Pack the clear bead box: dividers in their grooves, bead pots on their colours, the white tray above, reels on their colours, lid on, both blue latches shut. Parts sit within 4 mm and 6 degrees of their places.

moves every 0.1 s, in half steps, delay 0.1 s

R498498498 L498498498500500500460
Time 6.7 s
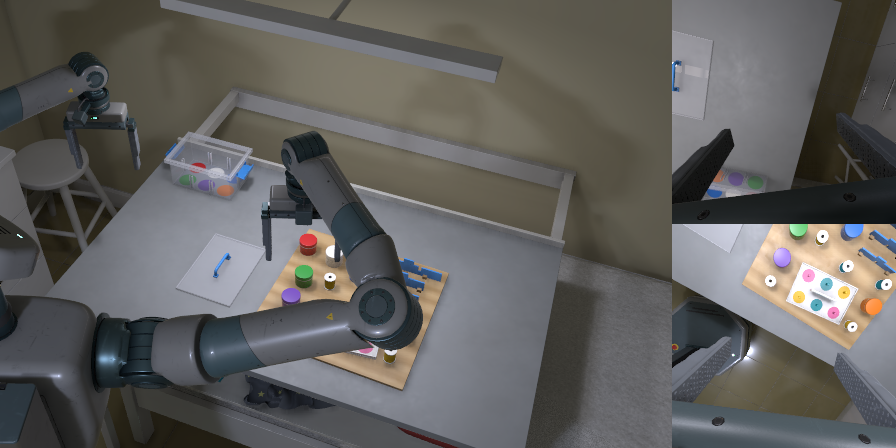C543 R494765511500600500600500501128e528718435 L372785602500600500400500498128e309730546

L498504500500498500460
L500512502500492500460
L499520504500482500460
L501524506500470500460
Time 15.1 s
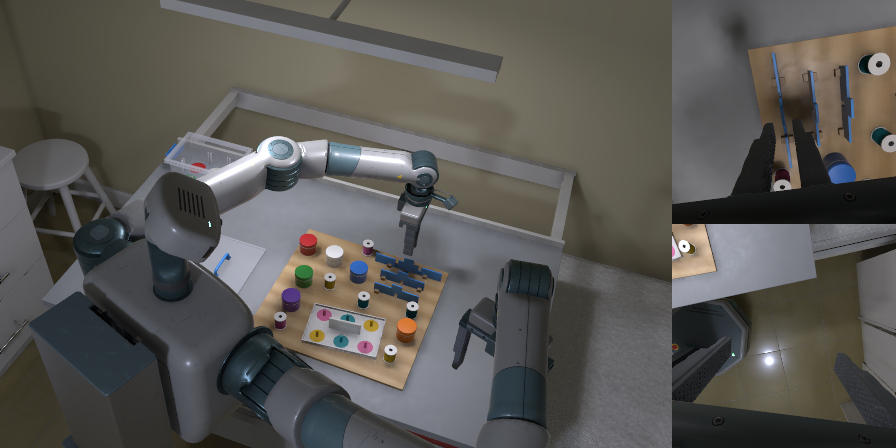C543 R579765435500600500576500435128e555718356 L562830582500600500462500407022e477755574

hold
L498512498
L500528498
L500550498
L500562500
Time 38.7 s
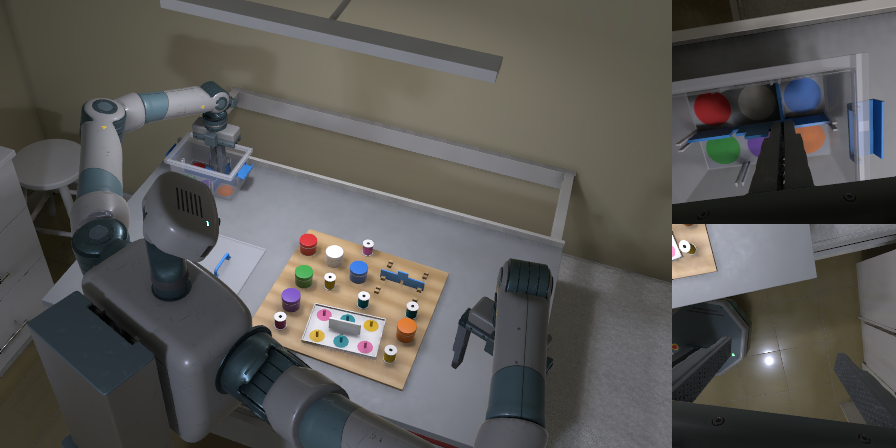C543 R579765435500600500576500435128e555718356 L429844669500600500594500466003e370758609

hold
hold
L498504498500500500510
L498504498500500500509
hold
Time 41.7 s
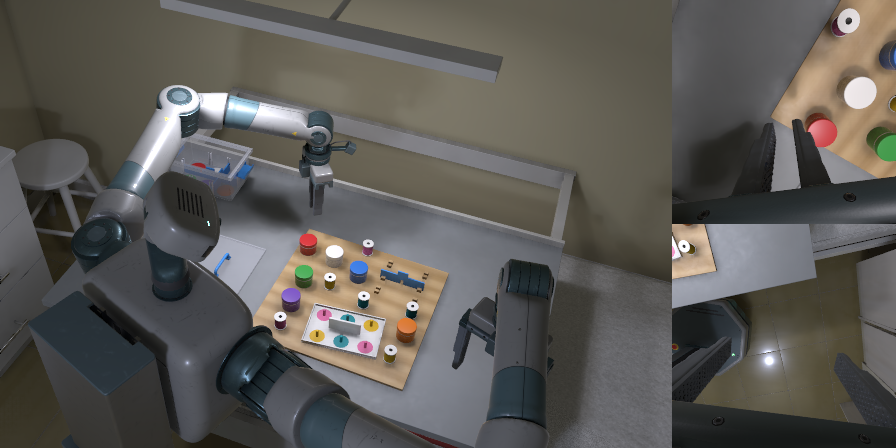C543 R579765435500600500576500435128e555718356 L503828613500600500526500404022e419747609

L618504408500544498500
L618504408500544498500
L618504408500544498500
L618504406500544500500
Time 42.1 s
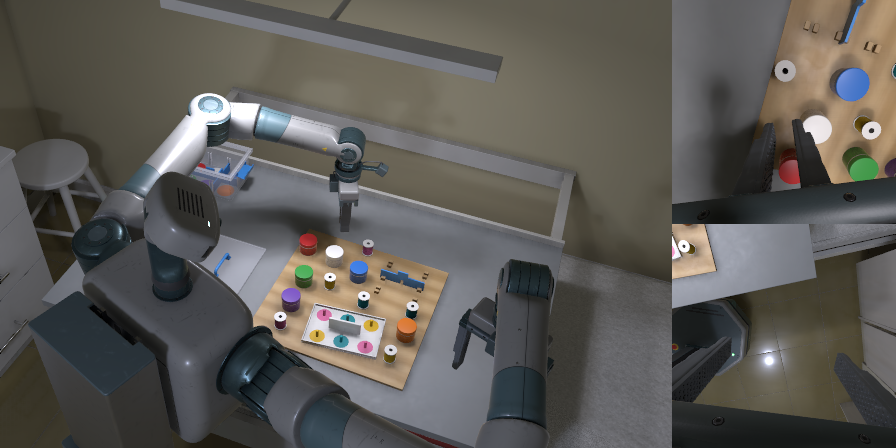C543 R579765435500600500576500435128e555718356 L522829599500600500502500400022e438748603

L618504406500542500500
L618504406500540498500
L612504411500534498500
L600504419500526498500
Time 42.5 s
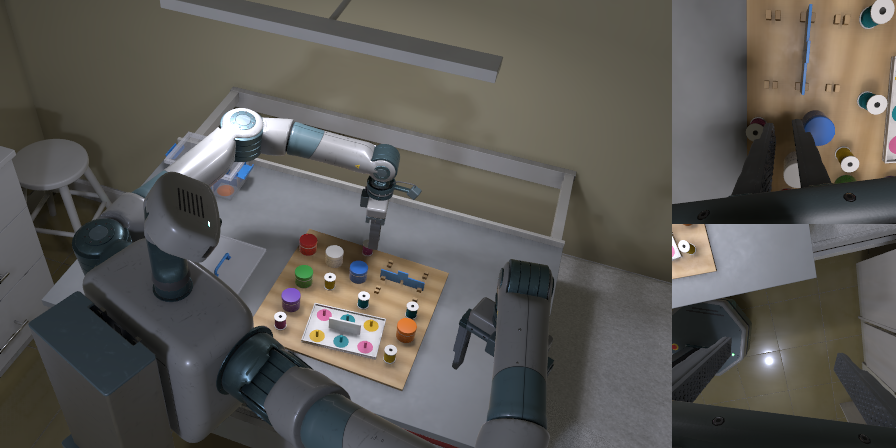C543 R579765435500600500576500435128e555718356 L541830584499600500479500402022e457751592

L582502435500516498500
L559502452
L537500469500504498500
hold
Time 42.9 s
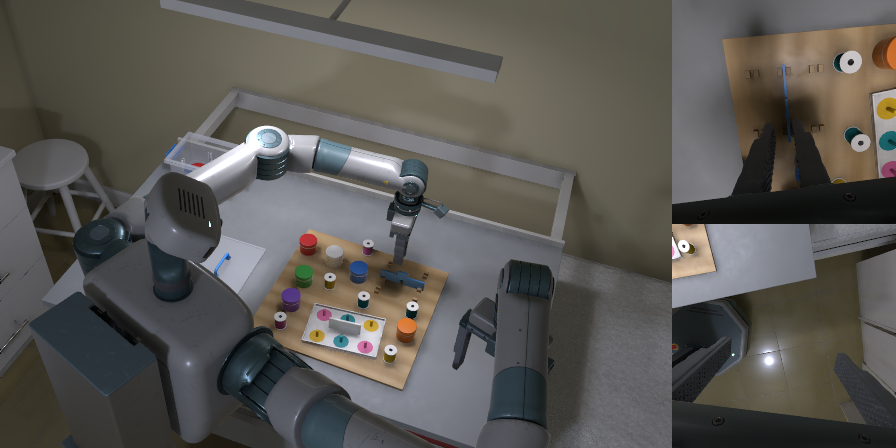C543 R579766435500600500576500435128e555718356 L556831573500600500468500405022e471754580

hold
hold
hold
hold
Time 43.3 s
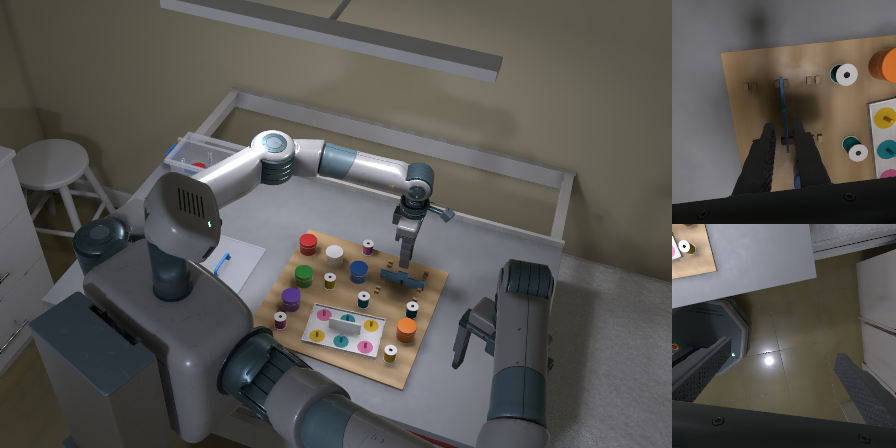C543 R579765435500600500576500435128e555718356 L559831571500600500467500406022e473754578

hold
hold
L494498501
hold
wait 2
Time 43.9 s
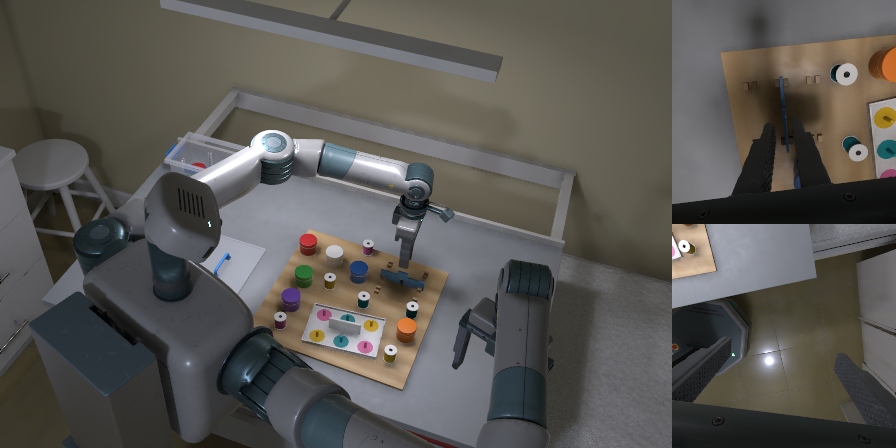C543 R579765435500600500576500435128e555718356 L558831571500600500467500406022e473754578

hold
L498512500500504500500
L498526498500508500500
L498548498500510500500
L496560497
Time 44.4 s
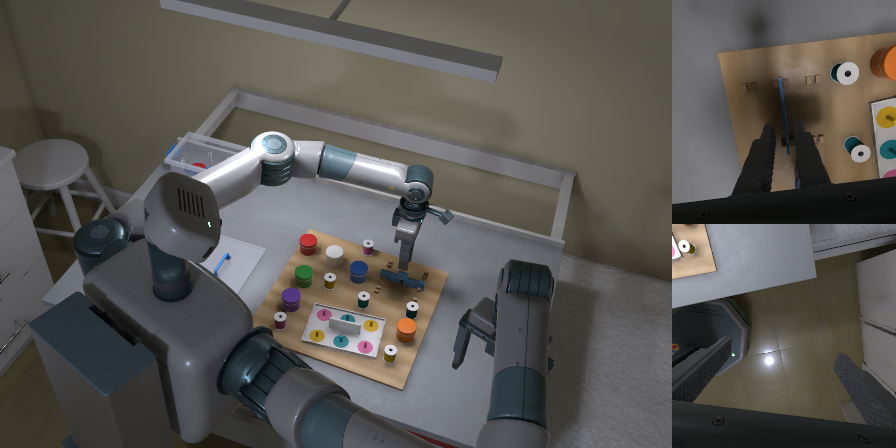C543 R579765435500600500576500435128e555718356 L558833571500600500465500406022e473755578

L496556497
L496544499
L498524500
hold
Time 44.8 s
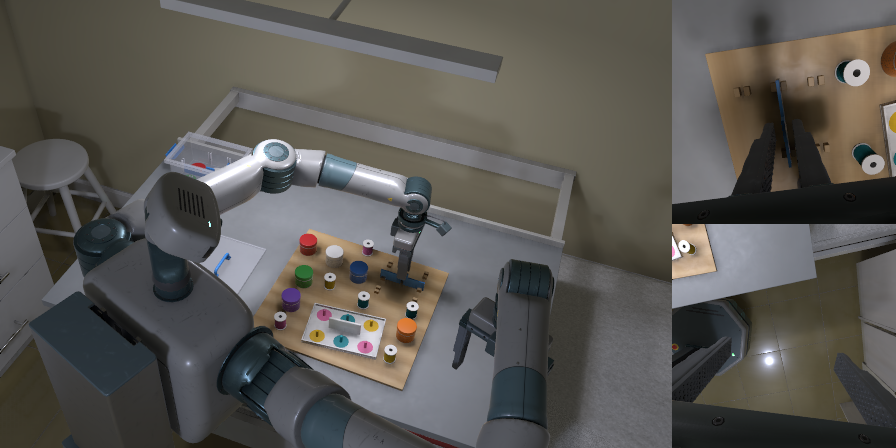C543 R579765435500600500576500435128e555718356 L558842571500600500462500407022e474760577

hold
L496498499500500500491
hold
L496498499500500500487
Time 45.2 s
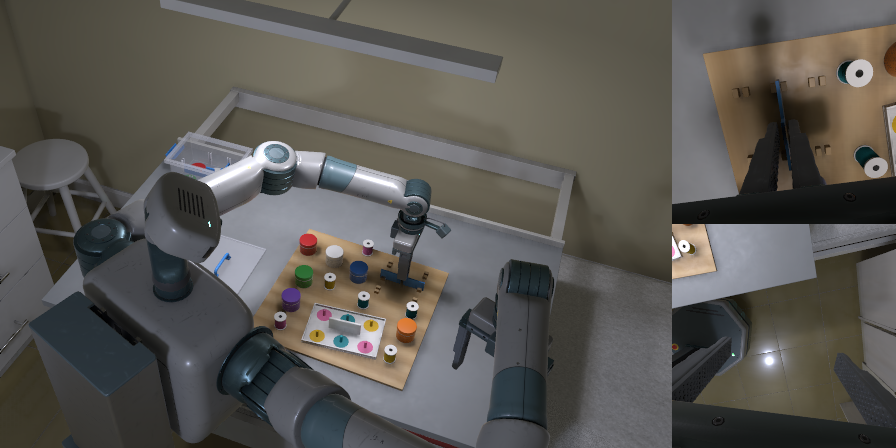C543 R579765435500600500576500435128e555718356 L558843571500600500462500407013e474761577

hold
L498496500
L498482500
L496464501
L487434508500498498500
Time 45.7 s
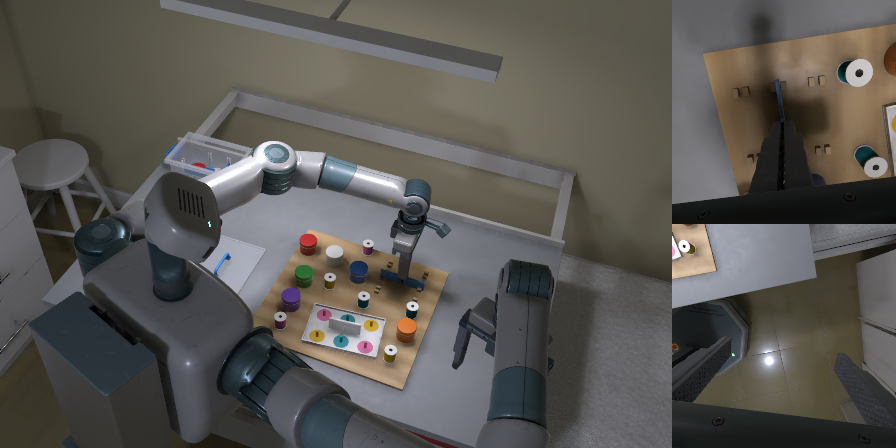C543 R579765435500600500576500435128e555718356 L558843571500600500462500407003e474761577

L471410518500494500500e475440523
L446398537500486500500
L422402552498478500500
L402420567498470500500
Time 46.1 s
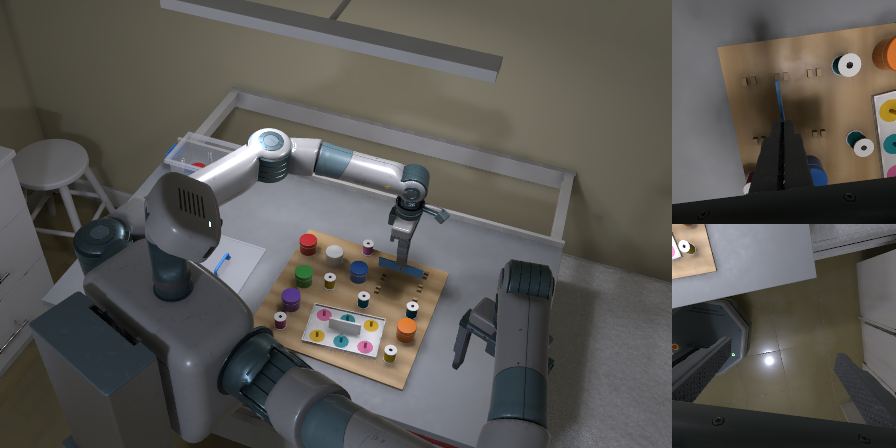C543 R579765435500600500576500435128e555718356 L555831573500600500465500406003e470753581

L388438577498464500500
L381454582500460502500
L379466586500458502500
L377476586500458502500
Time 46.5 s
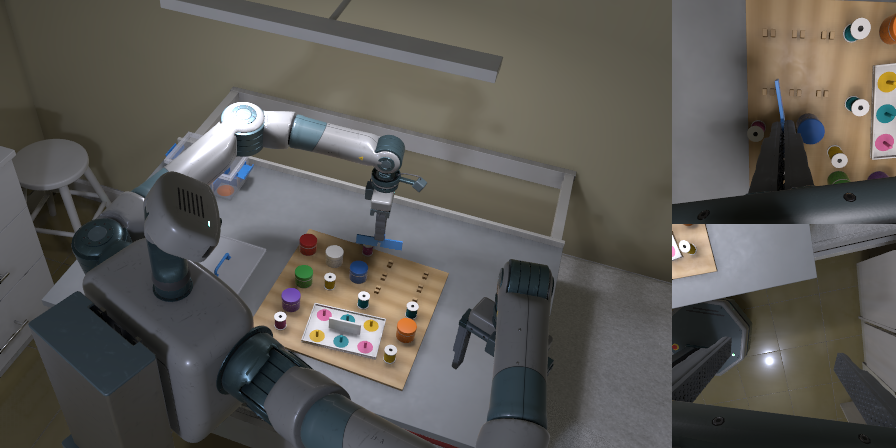C543 R579765435500600500576500435128e555718356 L539820585501600500482500402003e454745593

L377484586500458502500
L374490587500458502500
L374494587500458500500e383492544
L374496587500458500500e382492538
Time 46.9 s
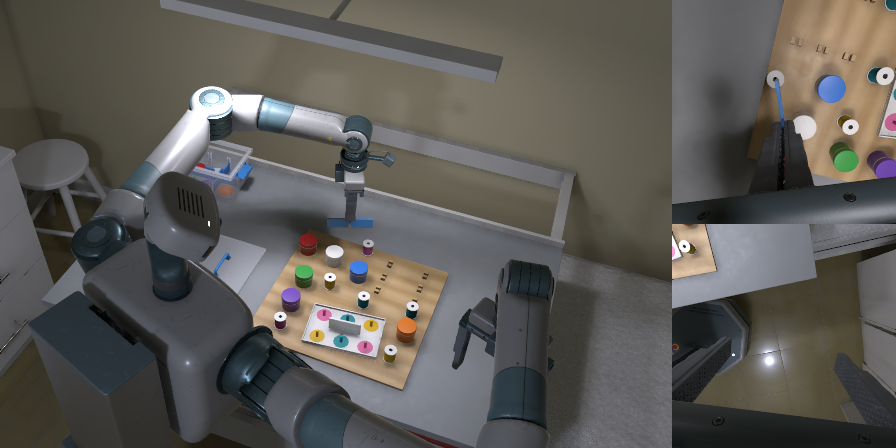C543 R579765435500600500576500435128e555718356 L520817598500600500505500400003e435742603

L374498587500458500500
L374498587500458500500
L374498587500458502500
L376498588500458502500
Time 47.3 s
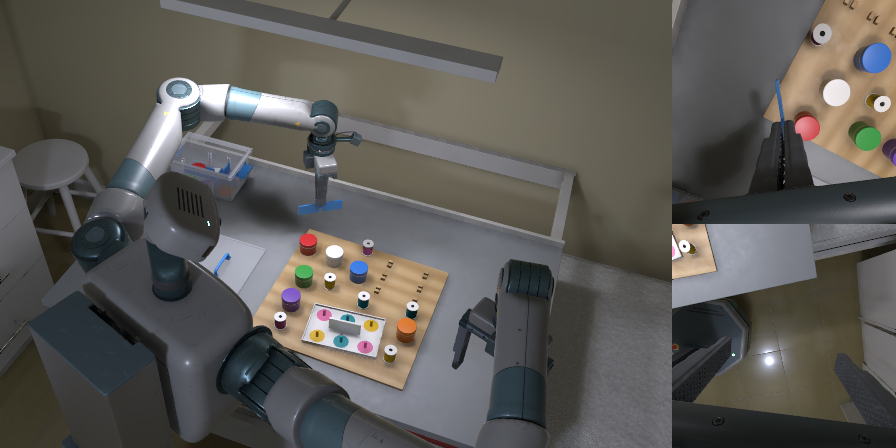C543 R579765435500600500576500435128e555718356 L501817612501600500528500404003e415741609

L376498588500458500500
L376498588500458500500e396502505
L374498587500458500500
L374498587500458500500
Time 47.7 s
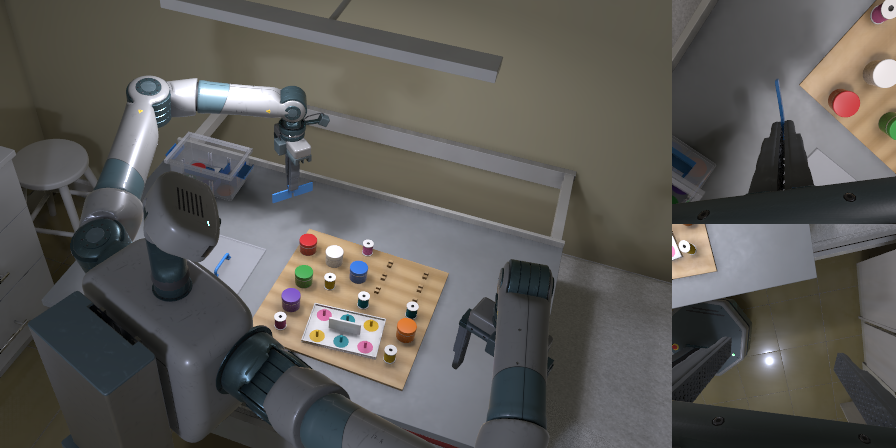C543 R579765435500600500576500435128e555718356 L482817626501600500549500413003e398742611

L374498587500458500500
L374500587500458502500
L374500587500458502500
L376500588500458502500
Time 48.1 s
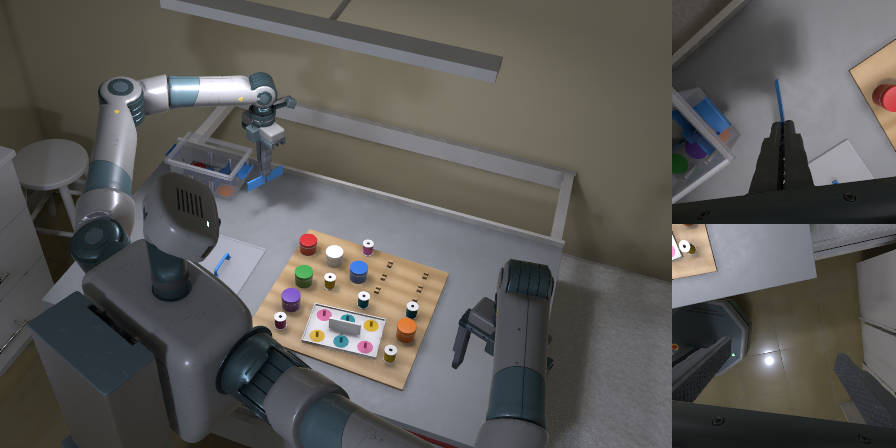C543 R579765435500600500576500435128e555718356 L462817640501600500568499427003e382743610

L376498588502458500500e433506488
L374498587502458500500e443504490
L374498587502460500500
L377498586502462500500
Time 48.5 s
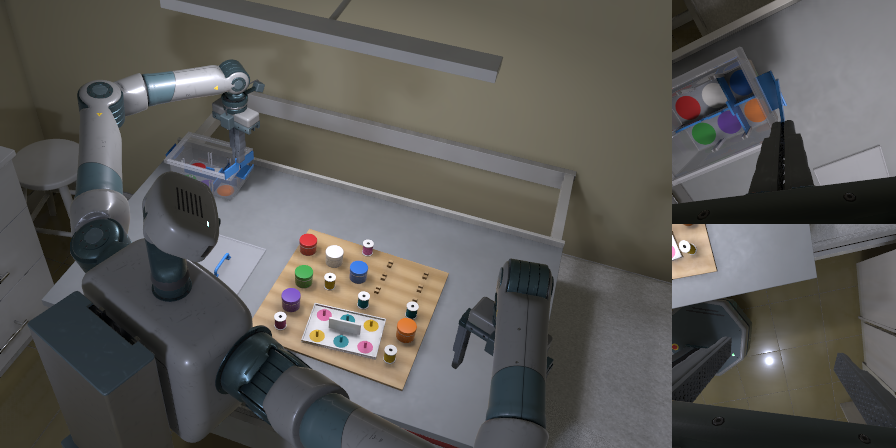C543 R579765435500600500576500435128e555718356 L443817654500600500583499444003e371745608

L379498584500466500500
L388498579500474502500
L401498569502482502500
L424500552502490502500
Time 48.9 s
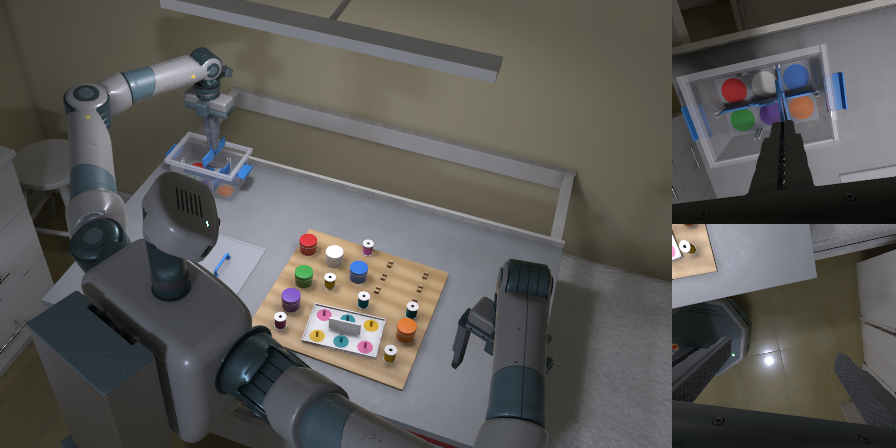C543 R579765435500600500576500435128e555718356 L424817667501600499592499461003e364747607

L447498535
L469498520
hold
hold
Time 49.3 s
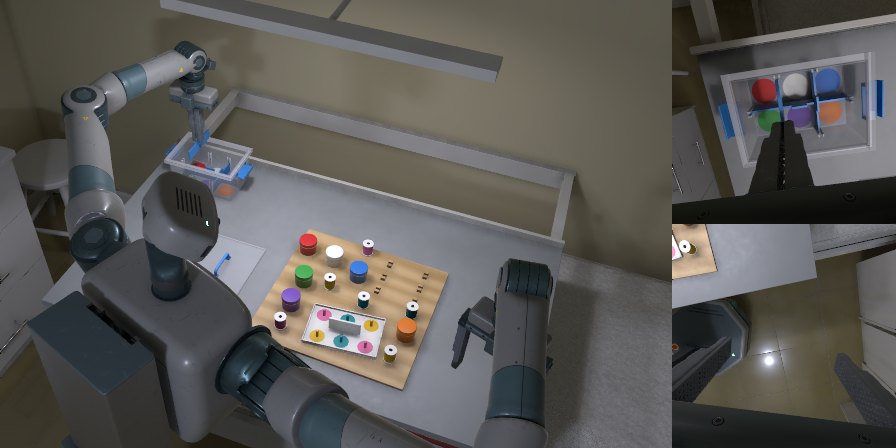C543 R579765436500600500576500435128e555718356 L414817675500600500594500465003e363748607

hold
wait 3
L501496496
hold
L501498496
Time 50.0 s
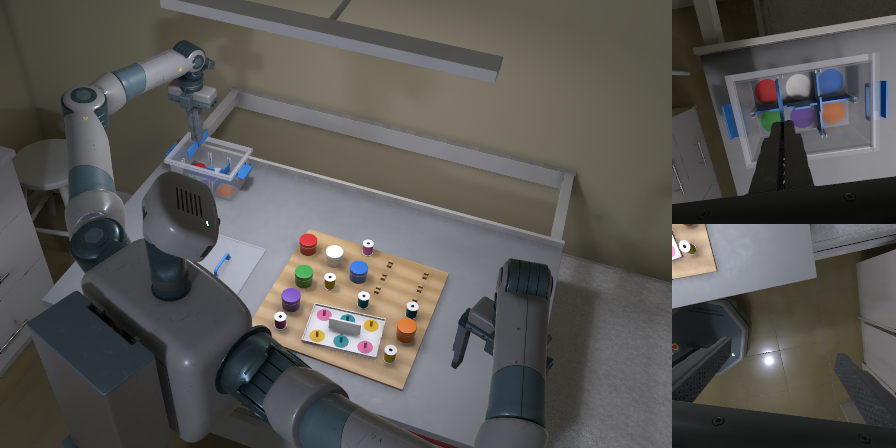C543 R579765436500600500576500435128e555718356 L414817675500600500594500465003e363748607

L500498498
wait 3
L499506496
L499518496500498498500
L499538496
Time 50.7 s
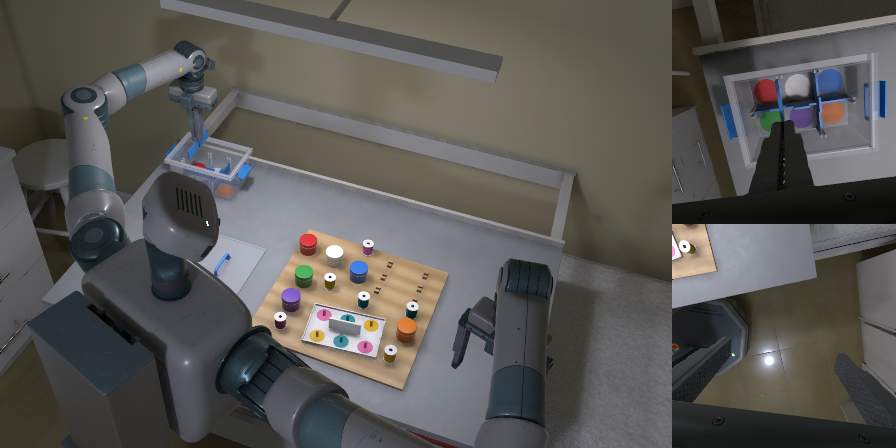C543 R579765435500600500576500435128e555718356 L414817675500600500594500465003e363748607

L498554498
L498560498e504516503
L498556498e507516505
L500542498
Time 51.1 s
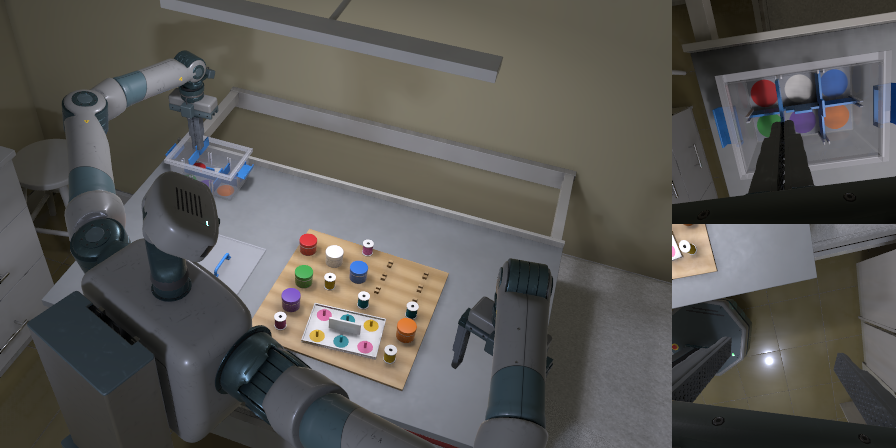C543 R579765436500600500576500435128e555718356 L414825675501600500594500466003e362750607

L500528498
L500514498
hold
L498500498
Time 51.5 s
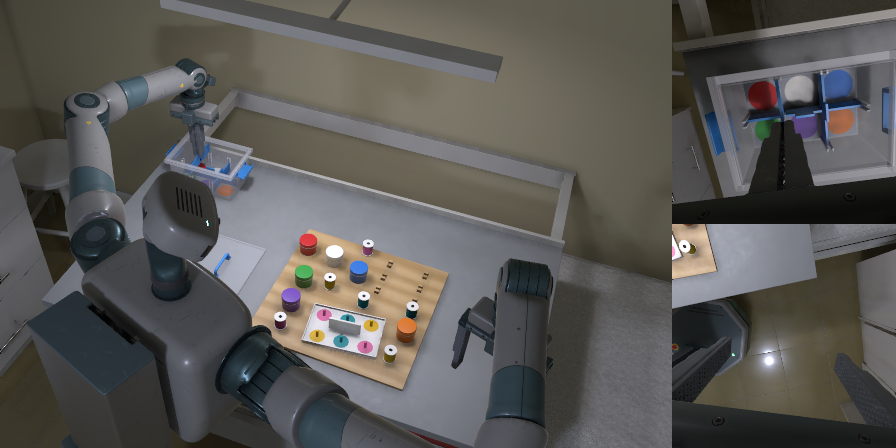C543 R579765436500600500576500435128e555718356 L414830675501600500594500466003e362752607

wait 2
L498504498
L498510498
L498520498
L498530498
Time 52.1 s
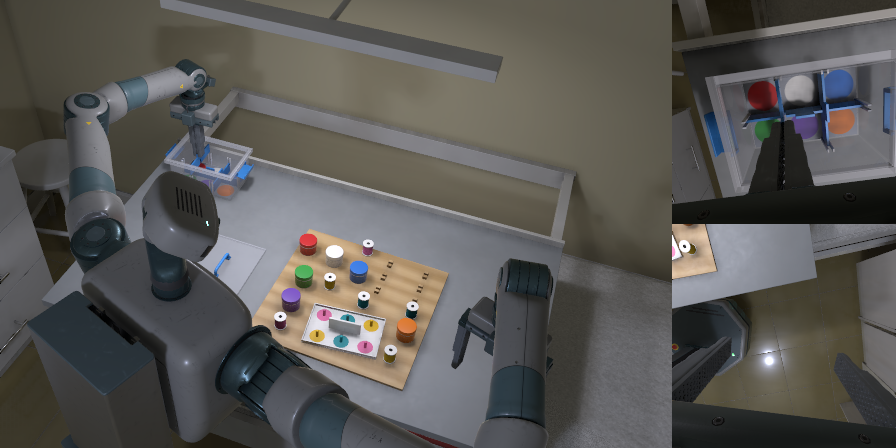C543 R579765435500600500576500435128e555718356 L414831675501600500594499466003e362752607

L500536498
L500540498
L500542500
L498542500
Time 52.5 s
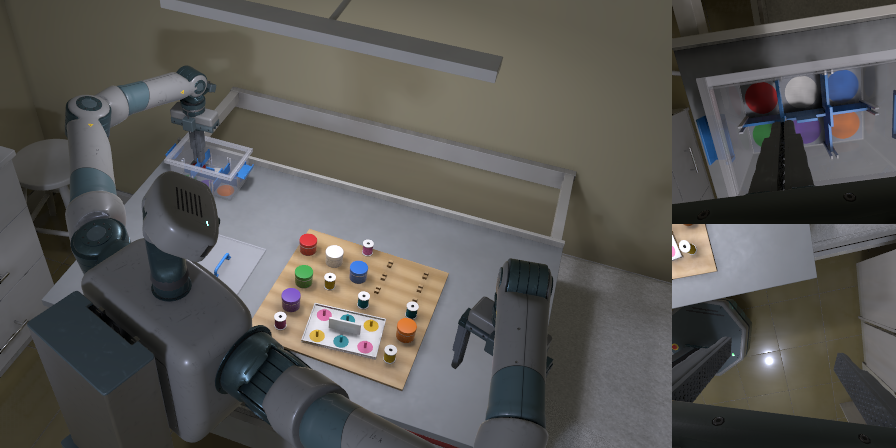C543 R579765436500600500576500435128e555718356 L414837675501600500594499466003e363755607

L498536500
L498528500
L498518498
hold
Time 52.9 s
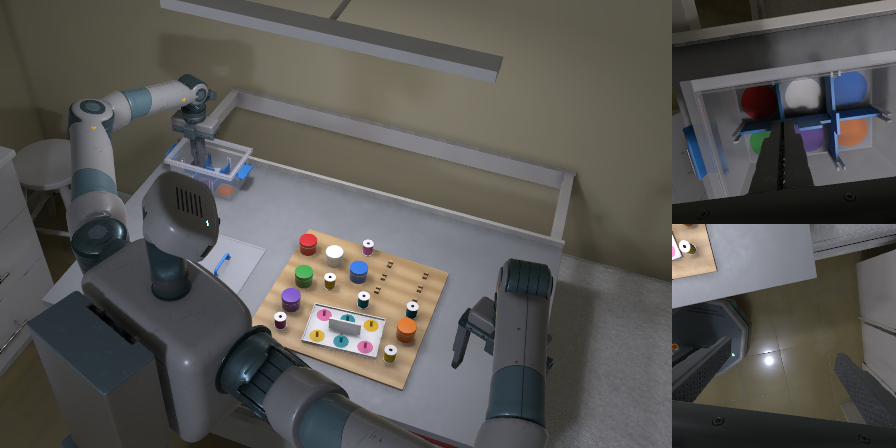C543 R579765436500600500576500435128e555718356 L414843675501600500594499466003e364757608

L498502498
hold
hold
L498500498500502500510
L498500498500502500509
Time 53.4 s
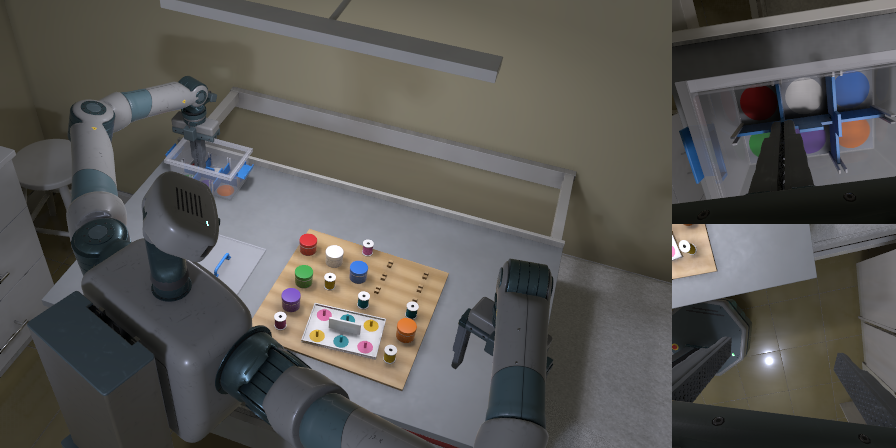C543 R579765435500600500576500435128e555718356 L414844675500600500594499466003e364758608

hold
L498498500502500500500
L498490500
L498476498
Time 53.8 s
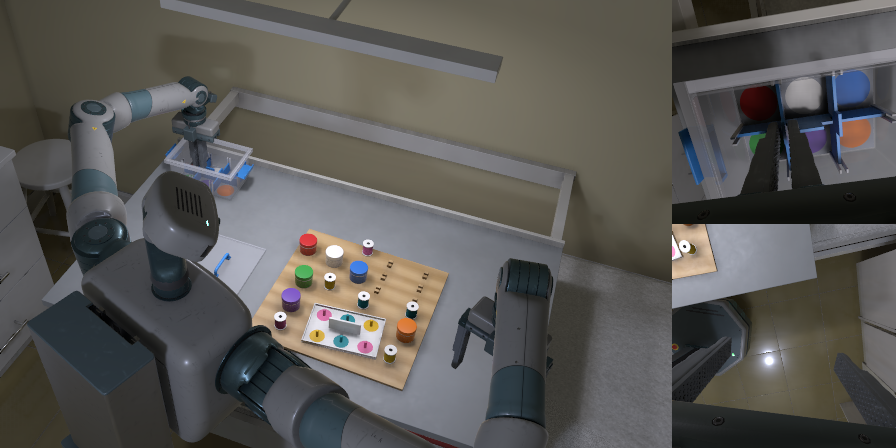C543 R579765436500600500576500435128e555718356 L413844675500600500594500465012e364758608

L503450496
L507418493
L521400479500502500500
L542400458500506500500
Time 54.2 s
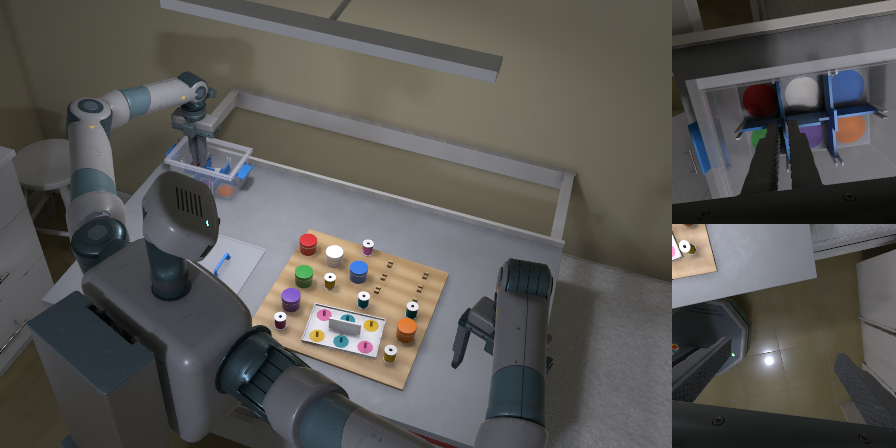C543 R579765436500600500576500435128e555718356 L414838674500600500594500465012e363756607

L566418437502510500540e497462495
L586442417502516498540e504464499
L600464407502518498540e514474502
L607484400502520498500e523484505
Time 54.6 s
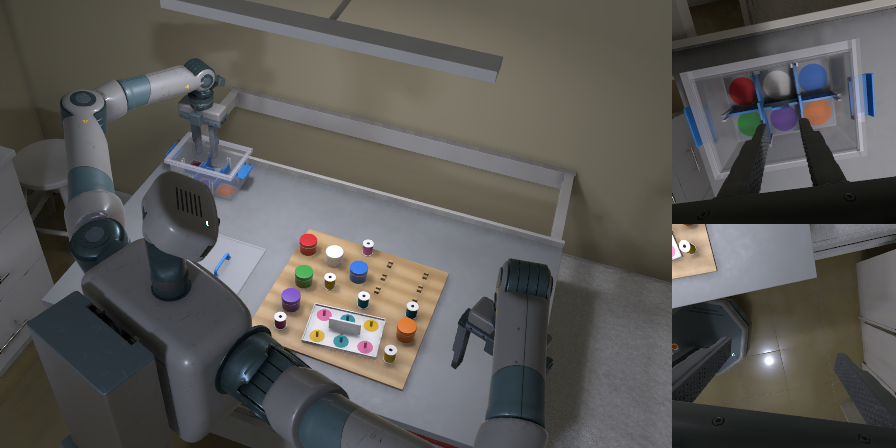C543 R579765435500600500576500435128e555718356 L423825667500600502592500461052e361750606

L609496398502520498500e533490509
L612502397502520498500e539492510
L610506396503520496500e549496513
L610508396503520496500e557496514
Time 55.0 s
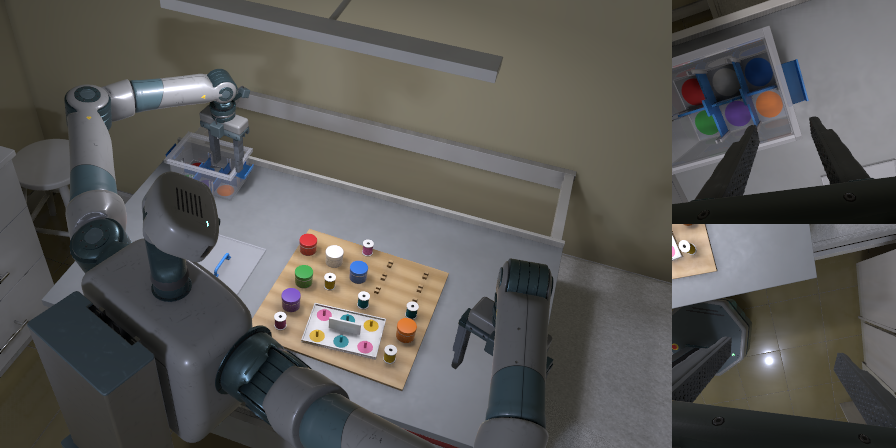C543 R579765435500600500576500435128e555718356 L440823651501600504587501451063e365747607

L612508397503522496500e563492513
L612508397503522496500
L610508396503520496500
L610508396503520496500
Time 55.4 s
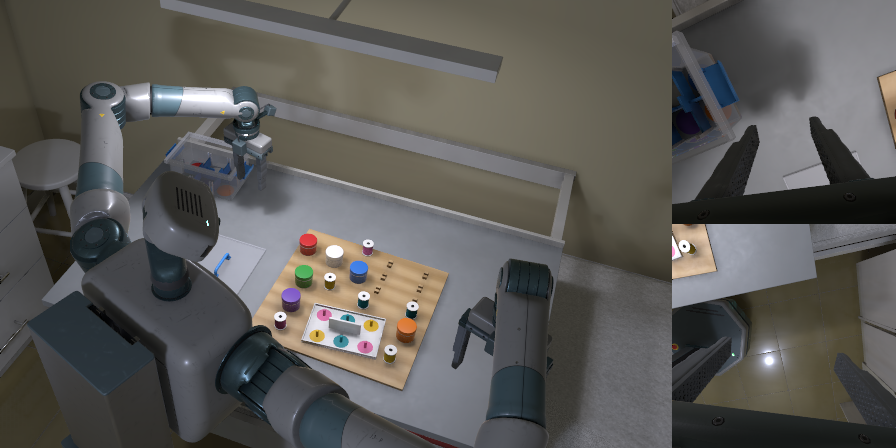C543 R579765435500600500576500435128e555718356 L458825635503600505581501442063e374746609

L610508396503520496500
L610510396503522496500e600494506
L612508397503520496500e605494503
L612508397501520496500e607496499
